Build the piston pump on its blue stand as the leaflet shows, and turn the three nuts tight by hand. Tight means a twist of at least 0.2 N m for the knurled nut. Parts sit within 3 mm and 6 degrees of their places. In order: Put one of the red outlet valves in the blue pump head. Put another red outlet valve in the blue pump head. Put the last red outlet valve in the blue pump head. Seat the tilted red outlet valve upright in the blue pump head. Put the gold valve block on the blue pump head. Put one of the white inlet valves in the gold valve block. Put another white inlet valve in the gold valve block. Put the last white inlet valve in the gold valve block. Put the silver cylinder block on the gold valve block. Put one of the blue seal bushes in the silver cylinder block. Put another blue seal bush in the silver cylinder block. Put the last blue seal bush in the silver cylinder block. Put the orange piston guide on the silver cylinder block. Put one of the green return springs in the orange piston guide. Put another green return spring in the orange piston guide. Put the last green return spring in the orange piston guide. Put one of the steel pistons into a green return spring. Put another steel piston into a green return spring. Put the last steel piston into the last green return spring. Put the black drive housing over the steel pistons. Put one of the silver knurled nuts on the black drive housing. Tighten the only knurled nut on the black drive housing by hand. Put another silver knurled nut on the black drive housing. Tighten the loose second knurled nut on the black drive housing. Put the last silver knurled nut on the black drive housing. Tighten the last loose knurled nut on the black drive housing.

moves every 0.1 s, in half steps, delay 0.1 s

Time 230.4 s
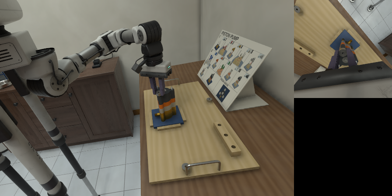C532 R504587391501600500420501561023e450543464

R496500501502622500500
R496500501502622500500e498492500
R496500501502622500500e496484499
R496500501502618500511
R496500501502600502500
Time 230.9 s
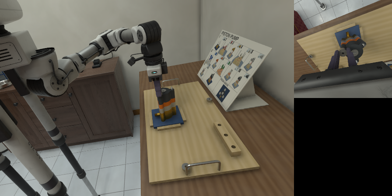C532 R504587391501600500516500599023e450542464

R496500501502574502500
R496500501502540500500
hold
hold
hold
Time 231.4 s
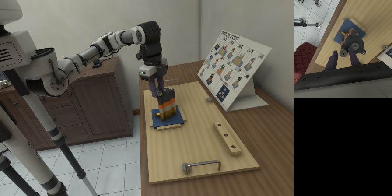C532 R503587392501600500565499576034e450545465

hold
hold
R504500501500472502500
R504502501500440502500
R502502498500410502500
R500500500500392500500
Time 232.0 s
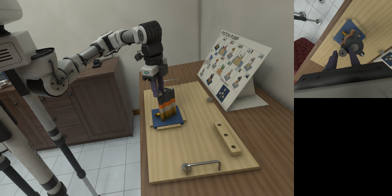C532 R504587392500600500549500587034e451544464

R500498500500382500500
R500500500500380500500
R500500500500378500500
R500500500500378500500
R500500500500380500500
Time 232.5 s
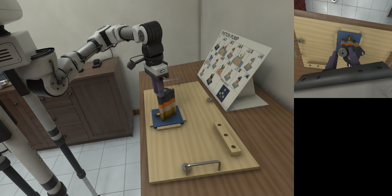C532 R504587392500600500450500587034e449536464

R500500500500380500500
R500500500500380500500
R500500500500380500500
R500500500500380500500
R500498500500380500500e496490499
